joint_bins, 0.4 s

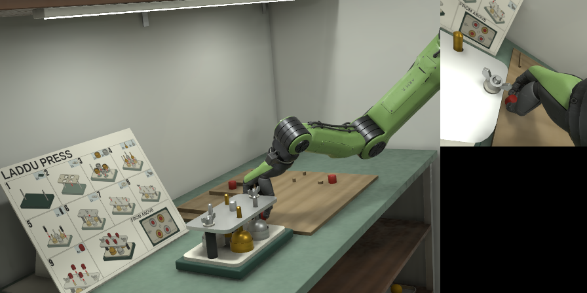R joints 20 39 86 -103 79, 477 -519 43, 0 0 -100, -3 -100 0, 16, tips 16 31 124, 24 62 125, 6 62 126, -10 40 62. Torso joints 730. Base. Camera 1592 401 521, -72 -67 -21, -66 74 -10

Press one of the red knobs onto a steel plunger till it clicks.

155 135 141 95 109 2 128 130 127 128 127 127 128 126 126 128 128 126 128 128 128 128
